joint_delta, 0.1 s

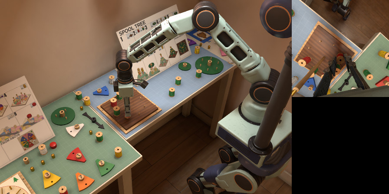R joints -24 43 22 89 -19 52 -1, 455 348 76, -1 -1 -100, -81 59 0, 29. Torso joints 333. Base. Camera -345 927 1125, 54 -46 -70, -65 -76 0

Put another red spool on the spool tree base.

R498508496503496488503494
